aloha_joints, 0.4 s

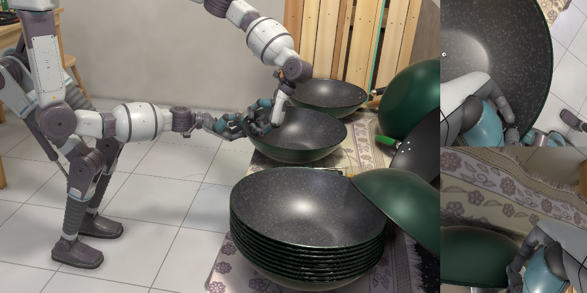R joints 29 5 -42 88 -91 -28 -63, 669 81 638, 87 0 50, 46 40 -79, 0, tips 25 47 133, 27 68 135, 9 56 79. L joints 98 21 -97 59 103 -83 12, 678 78 636, -86 13 -49, -40 42 82, 2, tips 24 -42 133, 27 -75 136, 9 -55 93. Torso joints 394. Base. Camera 923 -1478 1347, -20 87 -46, 97 23 2
[1.708, 0.372, -1.691, 1.021, 1.800, -1.446, 0.202, 0.02, 0.024, -0.042, 0.133, 0.027, -0.075, 0.136, 0.009, -0.055, 0.093, 0.504, 0.093, -0.730, 1.533, -1.581, -0.484, -1.102, 0.00, 0.025, 0.047, 0.133, 0.027, 0.068, 0.135, 0.009, 0.056, 0.079, 0.394, 0.000, 0.000, 0.000]

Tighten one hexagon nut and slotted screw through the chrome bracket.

[1.705, 0.370, -1.690, 1.018, 1.803, -1.451, 0.200, 0.00, 0.024, -0.048, 0.134, 0.028, -0.066, 0.136, 0.009, -0.055, 0.093, 0.504, 0.093, -0.728, 1.533, -1.578, -0.483, -1.105, 0.00, 0.025, 0.053, 0.130, 0.029, 0.062, 0.131, 0.009, 0.056, 0.079, 0.394, 0.000, 0.000, 0.000]
